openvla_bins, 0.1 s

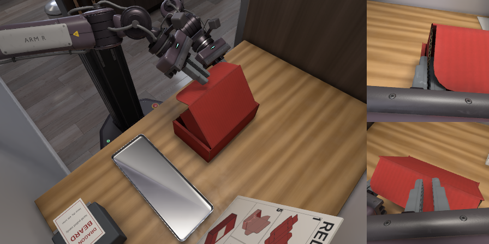R 53 -118 593, 76 52 39, -28 80 -52, 13. L 153 -139 703, 66 75 -2, -70 60 -39, 2. Base. Camera 1448, -4 -55 -84

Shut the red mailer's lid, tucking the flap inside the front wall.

130 131 130 128 128 128 30 128 128 128 128 128 128 1 128 128 128
